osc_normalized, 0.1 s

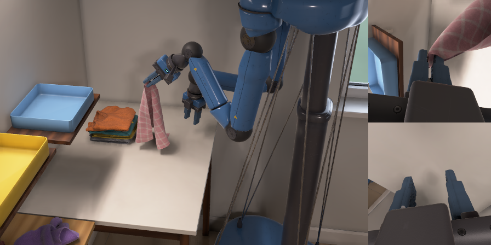R 388 -112 93, 13 -12 -98, 89 -42 17, 44. L 498 110 358, 76 0 -64, -64 0 -76, 9. Base. Camera -140 1761 1232, 25 -82 -51, -96 -29 0

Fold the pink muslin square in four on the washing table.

[0.000, 0.000, 0.000, 0.000, 0.000, 0.000, 0.07, 0.000, 0.000, 0.000, 0.000, 0.000, 0.000, 0.89, -0.035, 0.090, 0.091]
